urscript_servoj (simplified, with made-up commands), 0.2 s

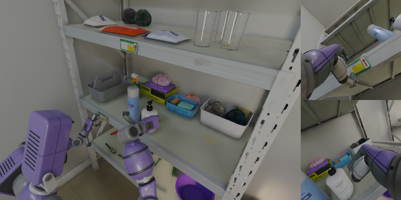R joints 134 40 -45 105 -137 87 -73, 655 -144 1135, 68 58 -45, 71 -69 18, 0, tips 21 44 80, 17 48 124, 6 44 75, -10 40 66. L joints 66 67 -39 116 -75 -52 128, 630 302 919, 100 0 0, 0 0 -100, 31, tips 16 -15 108, 16 -79 108, 6 -44 74, -10 -40 66. Torso joints 184. Camera 105 -577 1661, 67 54 -51, 64 -77 3
right: servoj([2.3410, 0.6964, -0.7830, 1.8353, -2.3943, 1.5248, -1.2655])
right: rq_move(255)
right: set_thumb([0.021, 0.044, 0.080])
right: set_index([0.017, 0.048, 0.124])
right: set_middle([0.006, 0.044, 0.075])
right: set_ring([-0.010, 0.040, 0.066])
left: servoj([1.1519, 1.1781, -0.6857, 2.0209, -1.3024, -0.9158, 2.2413])
left: rq_move(172)
left: set_thumb([0.016, -0.015, 0.108])
left: set_index([0.016, -0.079, 0.108])
left: set_middle([0.006, -0.044, 0.074])
left: set_ring([-0.010, -0.040, 0.066])
set_torso([0.184])

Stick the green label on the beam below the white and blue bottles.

right: set_index([0.017, 0.047, 0.125])
right: set_middle([0.006, 0.044, 0.074])
left: servoj([1.1854, 1.1371, -0.6874, 1.9751, -1.3113, -0.8786, 2.2404])
left: set_index([0.016, -0.078, 0.109])
left: set_middle([0.006, -0.044, 0.075])
